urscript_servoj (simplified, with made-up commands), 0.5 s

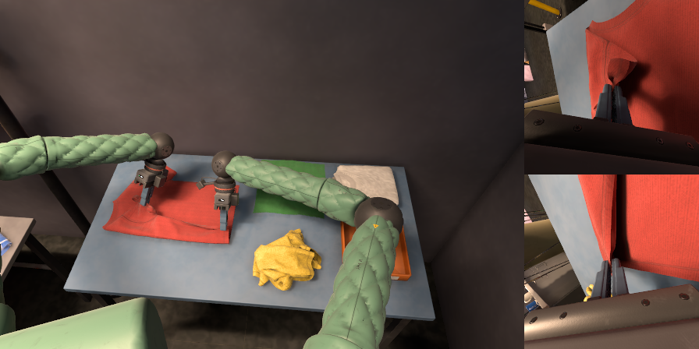R joints 75 23 -94 87 110 -96 -26, 684 11 44, -61 0 -79, 79 1 -61, 5. L joints 93 37 -119 88 106 -98 -67, 745 292 63, -53 30 -80, 74 -30 -60, 4. Torso joints 682. Base. Camera 57 -187 1097, 63 7 -77, 10 -100 -1
right: servoj([1.3047, 0.4042, -1.6330, 1.5194, 1.9132, -1.6738, -0.4569])
right: rq_move(244)
left: servoj([1.6308, 0.6452, -2.0767, 1.5293, 1.8445, -1.7170, -1.1639])
left: rq_move(246)
set_torso([0.682])
set_base([0.000, 0.000, 0.0000])

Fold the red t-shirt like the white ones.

right: servoj([1.2800, 0.3803, -1.6338, 1.4539, 1.9533, -1.7135, -0.4883])
right: rq_move(241)
left: servoj([1.5783, 0.5935, -2.0903, 1.4399, 1.8475, -1.7519, -1.3125])
left: rq_move(243)
set_torso([0.684])
set_base([0.000, 0.000, -0.0001])
